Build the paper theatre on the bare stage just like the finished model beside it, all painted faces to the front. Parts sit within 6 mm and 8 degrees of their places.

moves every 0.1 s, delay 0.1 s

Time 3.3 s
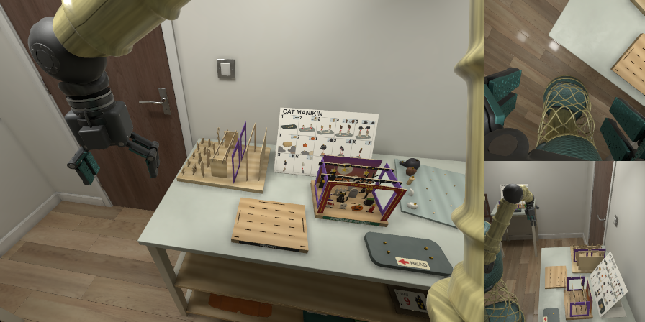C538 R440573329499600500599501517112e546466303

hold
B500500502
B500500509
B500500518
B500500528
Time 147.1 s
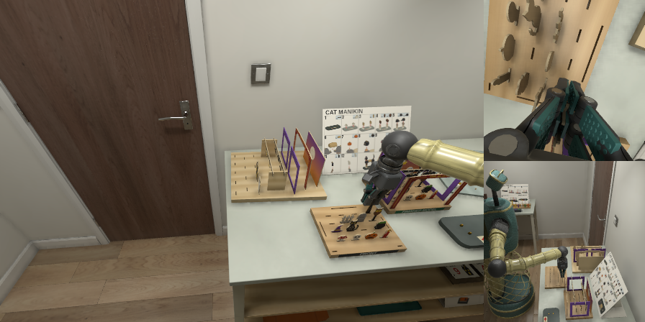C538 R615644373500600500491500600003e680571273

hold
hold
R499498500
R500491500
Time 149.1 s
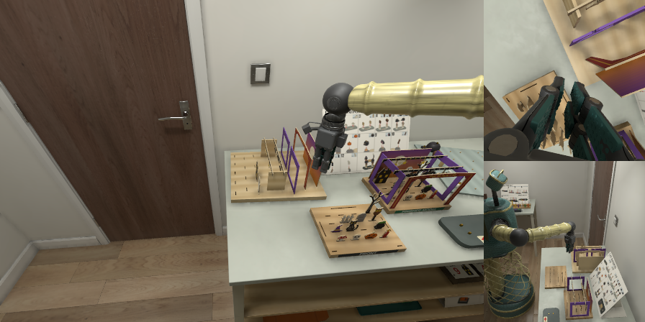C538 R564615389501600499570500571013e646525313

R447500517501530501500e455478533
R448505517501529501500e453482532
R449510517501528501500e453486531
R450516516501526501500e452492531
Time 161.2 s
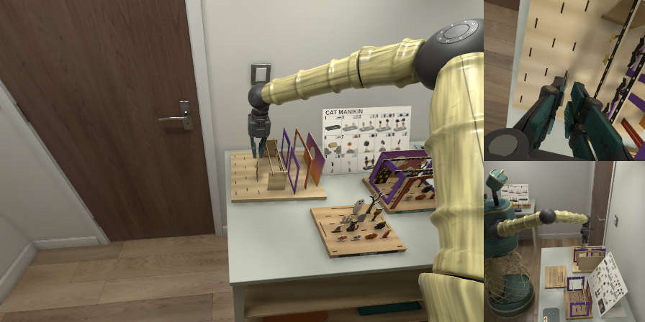C538 R518628424500600500600500505013e596522347

hold
hold
hold
R500505500
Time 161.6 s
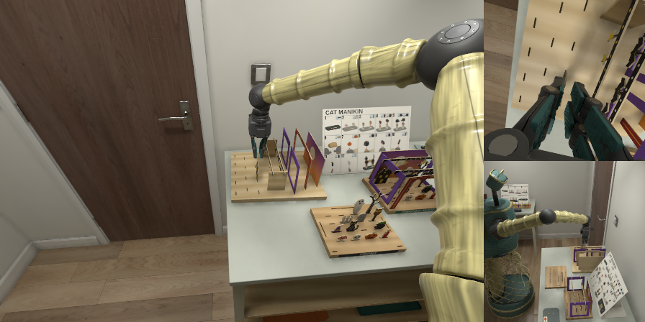C538 R518628424500600500600500505013e596522347

R500512500
R500521500
R499527500e497513507
R499528500e498515508
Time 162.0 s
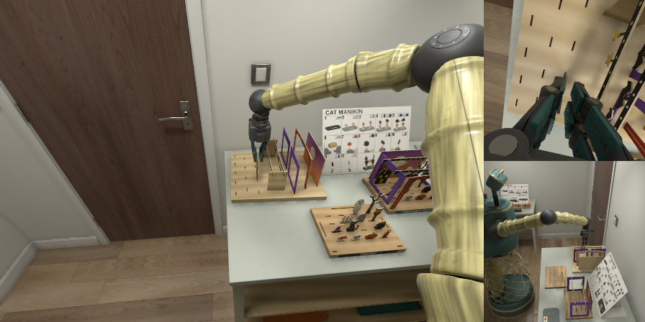C538 R518636424500600500600500505013e595525349

R500525500e498513507
R500518500
R500512499
R499505499
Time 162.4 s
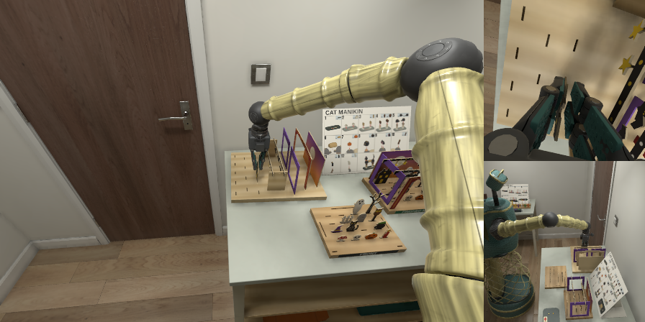C538 R518644424500600500600500505013e594530351

R499501499500500500487
hold
hold
hold
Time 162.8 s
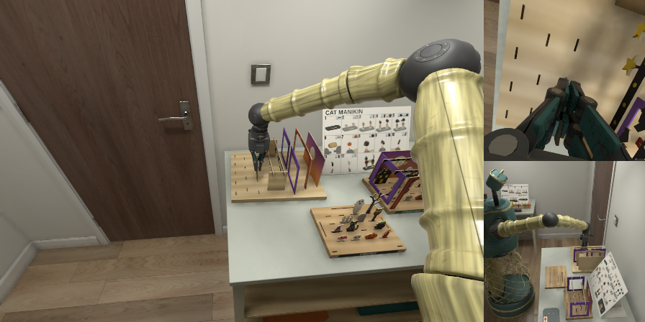C538 R518645424500600500600500505003e594530351

R500498500
R500491500
R500482500
R500468500e504486492
R499456499e506482489
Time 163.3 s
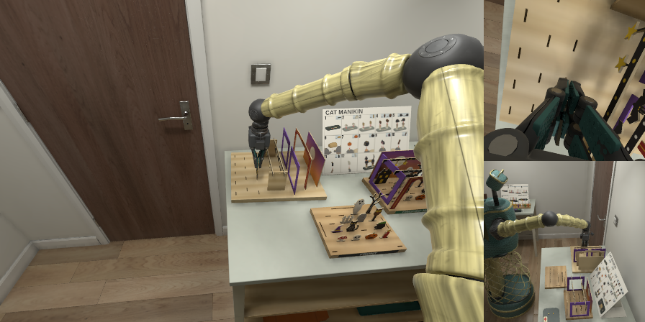C538 R518637424500600500600500505003e595526349

R499448499e506479487
R501448498e506479487
R507454494500498499500e512481485
R515464486500493499500
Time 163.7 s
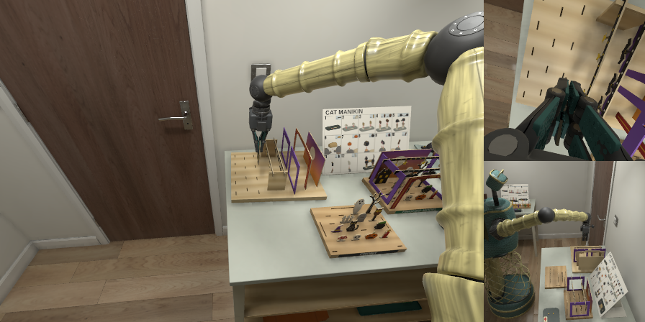C538 R520616423500600500600500506003e599517343

R527478475500483500500
R537489466499474500500
R541497462499468500500e553507473
R541499462499465500500e554513472
